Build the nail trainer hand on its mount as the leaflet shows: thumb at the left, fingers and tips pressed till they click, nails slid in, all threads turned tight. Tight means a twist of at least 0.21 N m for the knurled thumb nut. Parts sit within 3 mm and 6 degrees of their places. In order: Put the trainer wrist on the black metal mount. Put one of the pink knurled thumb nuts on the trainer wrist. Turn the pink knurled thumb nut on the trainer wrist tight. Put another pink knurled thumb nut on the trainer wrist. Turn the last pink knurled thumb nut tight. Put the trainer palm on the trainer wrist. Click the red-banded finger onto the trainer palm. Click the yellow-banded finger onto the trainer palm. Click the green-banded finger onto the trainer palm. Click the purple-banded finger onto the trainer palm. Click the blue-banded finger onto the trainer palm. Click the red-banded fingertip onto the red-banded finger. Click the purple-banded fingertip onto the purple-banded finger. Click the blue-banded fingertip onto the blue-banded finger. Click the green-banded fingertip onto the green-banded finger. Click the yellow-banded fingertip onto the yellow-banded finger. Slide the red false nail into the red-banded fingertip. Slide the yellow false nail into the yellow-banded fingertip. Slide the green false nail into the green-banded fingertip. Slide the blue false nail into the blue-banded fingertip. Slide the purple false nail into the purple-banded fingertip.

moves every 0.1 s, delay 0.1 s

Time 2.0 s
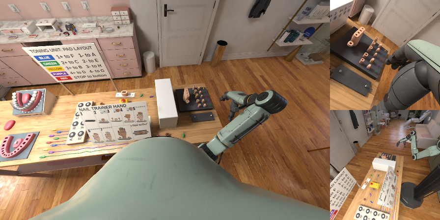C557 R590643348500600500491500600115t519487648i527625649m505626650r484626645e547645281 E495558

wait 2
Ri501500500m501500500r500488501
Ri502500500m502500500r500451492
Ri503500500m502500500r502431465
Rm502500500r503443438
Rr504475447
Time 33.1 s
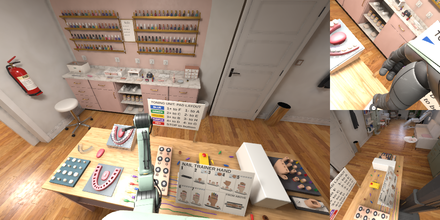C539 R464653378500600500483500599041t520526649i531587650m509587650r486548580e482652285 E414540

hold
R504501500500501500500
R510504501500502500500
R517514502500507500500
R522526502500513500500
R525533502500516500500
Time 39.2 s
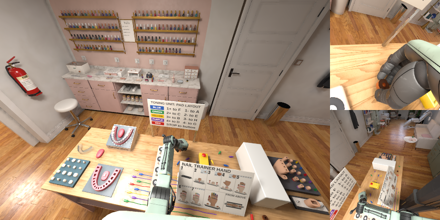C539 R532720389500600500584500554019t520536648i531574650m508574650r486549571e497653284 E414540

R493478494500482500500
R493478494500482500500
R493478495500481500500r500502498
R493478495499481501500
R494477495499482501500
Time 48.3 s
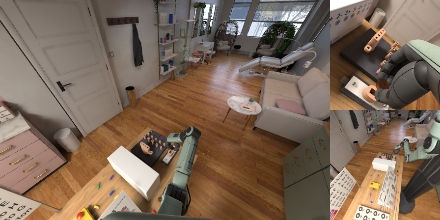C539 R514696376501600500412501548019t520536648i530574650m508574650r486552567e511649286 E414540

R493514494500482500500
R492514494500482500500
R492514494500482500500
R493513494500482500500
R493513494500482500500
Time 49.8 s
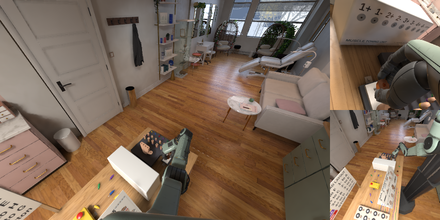C539 R507716370500600500401500485019t520536648i530574650m508574650r486552567e512637301 E414540

R492505503500498499500
R491506503500498500500
R492508503
R495512502501499500500
R499515501
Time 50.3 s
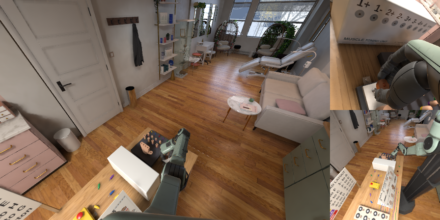C539 R504720371500600500402500483019t520536648i530574650m508574650r486552567e510634304 E414540

R500511499500500500500
hold
hold
hold
R500502500
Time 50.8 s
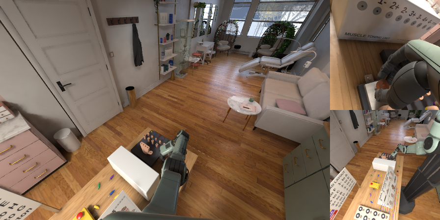C539 R503724371500600500402500482019t520536648i530574650m508574650r486552567e511631307 E414540

R501504500
R501505500
R500505500
R500505499e504482512
R500504499e504481513
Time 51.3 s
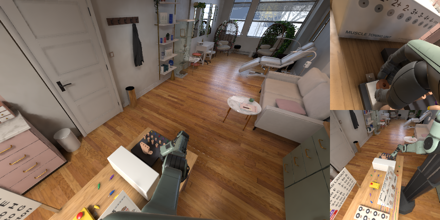C539 R503726371500600500402500482019t520536648i530574650m508574650r486552567e512627310 E414540

R500501499e503490507
Re501498502
hold
hold
R501500500500504500500e499517490
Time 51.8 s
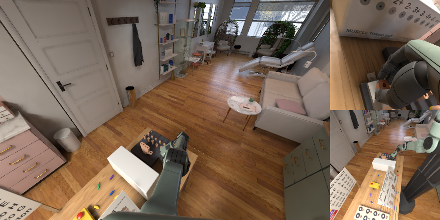C539 R503728371500600500402500482019t519536649i530573649m508574650r486552567e513622313 E414540

R501500501500507500500e496531478
R501500500501508500500
R500500500501508500500
R500500500500508500500
R501500501500508500500
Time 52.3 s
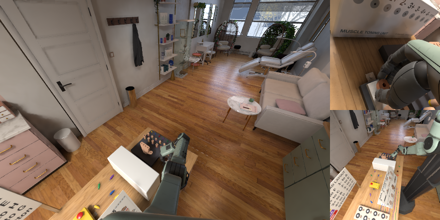C539 R503728372500600501400500493019t519536649i530574650m508574650r486552567e511634304 E414540

R501500500500508500500
R501500500500508500500
R501500500500509500500
R501500500500509500500
R501500500501508500500
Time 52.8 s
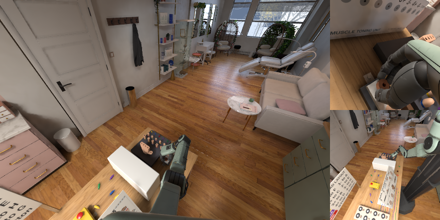C539 R503728371500600500400500509019t519536649i530574650m508574650r486552567e510641297 E414540

R501500500501508500500
R501500500500512500500
R500500500500521500500
R501500500500529500500
R501500500500528500500t500510498i499495499m500494498
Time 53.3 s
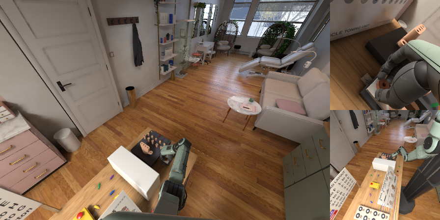C539 R503728371500600500406500533019t520536649i531574650m508574650r486552567e508649287 E414540

R501500500501517500500t500503499i500498499m500498499
Rt500499500i500500499m500500499
Ri500501500m500500499
Rt500499500m500501500
Rt500499500i500501500
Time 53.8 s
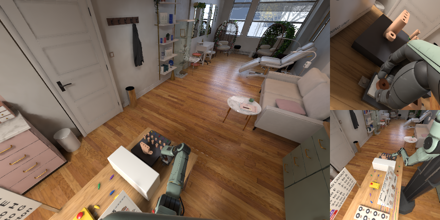C539 R503728372500600501418499557022t520535649i531576650m509576650r486552567e505655278 E414540

Rt500496500i499502500m500503500
Rt500493500i499507500m500507500r500498504
Rt500493500i500509500m500508500r500498506
Ri500506500r500499506
Rr500499507
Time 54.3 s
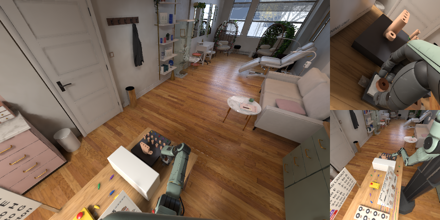C539 R503728372500600501418499557035t519528649i530583650m509583650r486550571e505655278 E414540

Rr500499506
R497500500r500499505
R487502499
R478503499499500500500
R478502503
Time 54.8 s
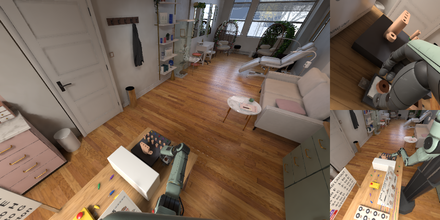C539 R501728371500600501418499557040t519527649i530585650m509585650r486549579e503656277 E414540

R483500508
R488499512t500505500
R492499514t498506499
R497500517t496507499i501503501m500504501
R502501518t494506499i501507502m500507502
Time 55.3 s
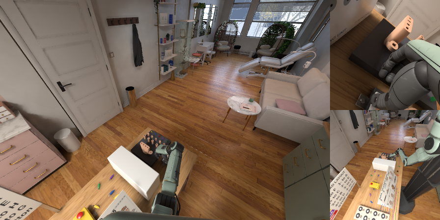C539 R493728375500600499418500557037t524524649i530580649m508581648r486549580e501655281 E414540

R507502518t490506499i501510502m500508503
R512503514t487501499i501513502m500509503
R515505505t491497500i501509501
R516505497t497496500i500506501m499504501
R513505491t503496501
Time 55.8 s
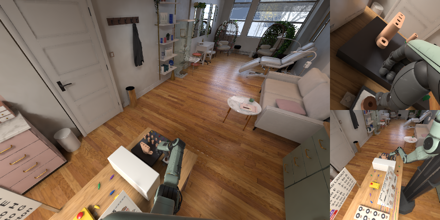C539 R496727380499600500418499557038t516531648i531589650m509588650r486549580e504650286 E414540

R511505488t505494501i500498499m498497500
R506506485t507493502i500495500m498493500
R501505483t509491502i500495499m499492499
R493503483t511492502
R487501487t513498501m501498499
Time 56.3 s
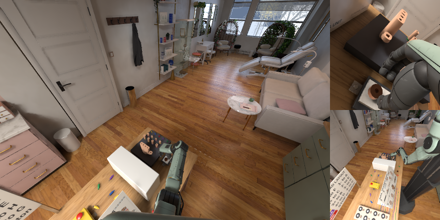C539 R500728375500600500418499557044t512525648i531587650m507588651r486549580e504653280 E414540

R483501495t510503500
R484501503t506506500
R489501508t501506499
R493500511500500500500t498506500
R497500515t496505499m500506502
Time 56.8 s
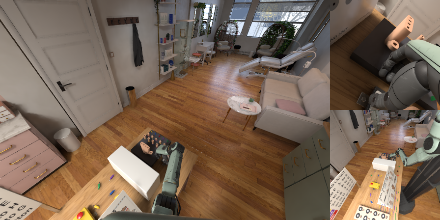C539 R494729374500600499418500557038t527524649i531581649m508581648r486549580e501655279 E414540

R501501517t494503500i500508503m500508503
R507502516i500510503m500508503
R512504511t490499500i500508502m500507503
R516505504t491497500i500507501m500504501
R517505497t493495500
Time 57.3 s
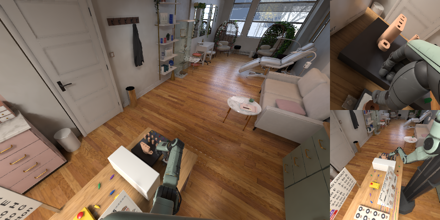C539 R495727380499600500418499557035t523532648i531586650m508587650r486549580e503651286 E414540

R514506491t496493501
R510506487t499491501i499498500m500499500
R505506483t502491501i499496499m500497500
R500506482t503492501i500493499m500497499
R493503486t507495501m500497499
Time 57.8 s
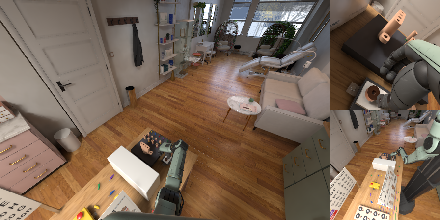C539 R500728377499600501418499557044t511527648i530590651m508589651r486549580e504653282 E414540

R488501490t509500501
R485500495t509504500i500499500
R484500501t508508500
R487500508t504511499
R492500513t501512499
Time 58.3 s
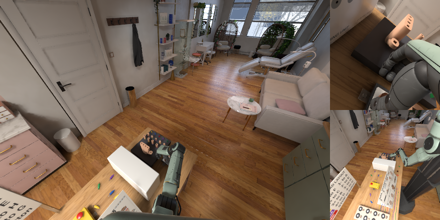C539 R495729373500600500418500557049t522517649i531586650m508586650r486549580e501656278 E414540

R497500516t498510498
R501500518t496508499i501508501m500508502
R506503516t492504500i501510502
R511504511t491500500i501508501m500506502
R515504503t495497500i500507501
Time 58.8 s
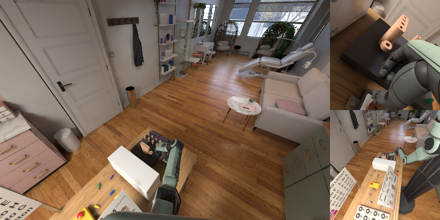C539 R494728380500600500418500557033t523532648i531583649m508585649r486549580e502652285 E414540

R515505498t499495501i500505501
R510505497t501494501
Rt502492502i500498500m499497501
Rt502490501i500496499m499494500
Rt503489501i499495499m498493500
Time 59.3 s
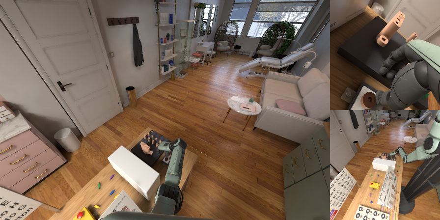C539 R498727381499600501417499556038t518533648i531590651m509592651r486549580e505650287 E414540

Rt503488502m498493500
Rt503488502i500499500m497492499
Rt504487502m497491499
R499505500t505488501m498493499
R492505503m501500500
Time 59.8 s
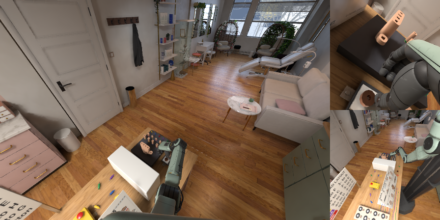C539 R498727381499600501417499556039t518526649i531586650m507584650r486549580e505650287 E414540

R497504502m501503500
R508504498t505499500
R510504497t505501501i500503502m501504501
Rt504501501i499501501
R505505498t503501501
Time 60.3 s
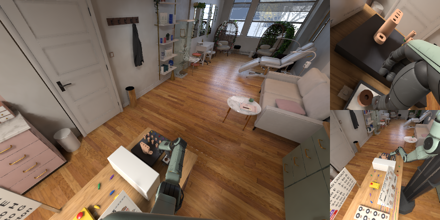C539 R499727382499600500418499557045t520522649i531587650m508585650r486549580e505649288 E414540

Rt502501500
R502505498t501501500
R502505493i499498500
R504505485t500501500i499497500
R503505481
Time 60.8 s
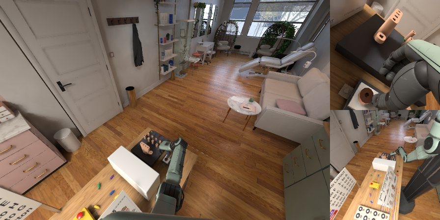C539 R499727381499600501418499557042t520526649i530589651m509586650r486549580e505650287 E414540

R499503481t504499500
R493502483t507499500i501500500
R488502487t508502500
R484502493t508506499
R484501500t506509499
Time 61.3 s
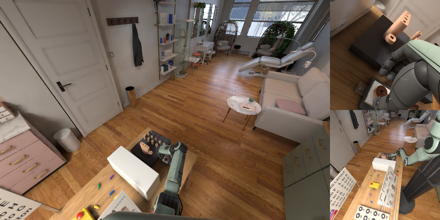C539 R498728373500600500418500557047t518519649i531585650m509586650r486549580e502655279 E414540

R487500506t502510499
R491499511t499509499
R495500514t497507499i500503500m500503501
R499500517t495504499i500507500m500507501
R504503516t494501500i501509501m500507502
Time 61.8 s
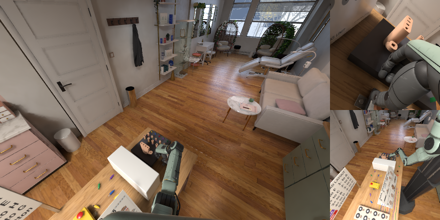C539 R492728376500600500418500557030t526530648i530579649m508581649r486549580e501654282 E414540

R509503513t492498500i501511502m500507502
R514504505t496496501i500508502m499505502
R516504499t499495500i500506501
R515505494t499492501
R513505489t501490502i499499500
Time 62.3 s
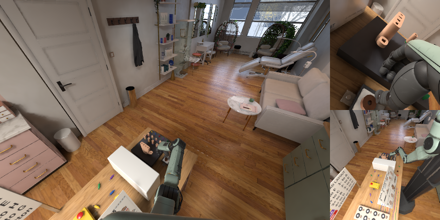C539 R497727380499600501418499557036t518535647i531591650m508590650r486549580e504650286 E414540

R510505485t503488502i500496500m499495500
R505506482t505486503i500495500m499492500
R497505482t508485503m500495499
R489504484t512490502
R485501493t510498500
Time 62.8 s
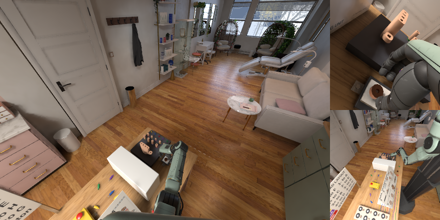C539 R499728374500600500418500557047t515520649i531586650m508587651r486549580e503654280 E414540

R485501500t505503500
R488501506t500506500
R492500510t498507500
R495500513t496508499
R499500517t495509499i500507501m501507502
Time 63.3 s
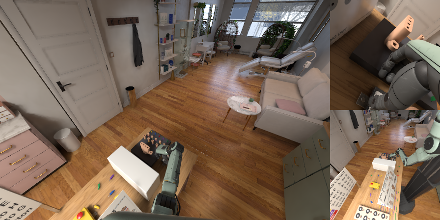C539 R493729374500600499418500557041t525520650i530580649m508580648r486549580e501655280 E414540

R504501519t492508498i500509501m501509502
R509502517t489505499i501512502m501509503
R514504510t487500499i501512501m500508502
R517505500t494497500i501508501
R513505496t499496501
